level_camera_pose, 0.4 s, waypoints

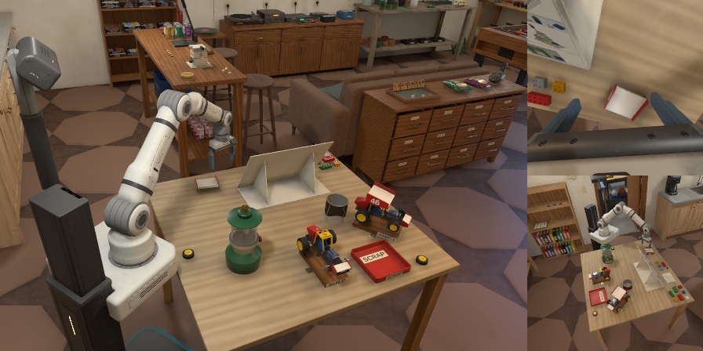R -144 974 1626, 0 100 2, -71 1 -71, 110. Base. Camera 1148, 3 54 84, 100 -5 0
R464744657500600502429501429110 B500500500

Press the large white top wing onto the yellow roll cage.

R444767670500600501404500472110
